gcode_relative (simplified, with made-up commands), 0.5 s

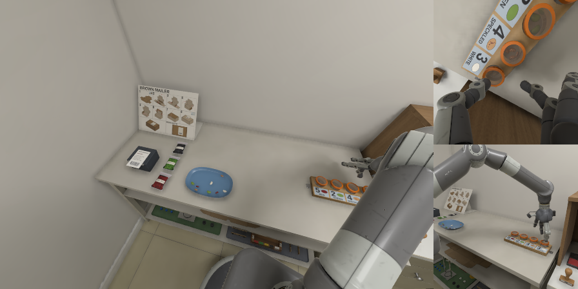R 704 -258 80, 12 -4 -99, 65 76 5, 62, tips 0 -44 176, 30 120 161, 0 41 178, -30 121 160. Base. Camera 10 195 763, 60 33 -73, 48 -88 0

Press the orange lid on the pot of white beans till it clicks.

G91 G1 X8.0 Y9.9 Z-14.9 A0.7 B-0.2 C0.0 S62.9
M100 (index) 0.0 1.3 -0.9
M100 (ring) 0.0 1.0 -1.3
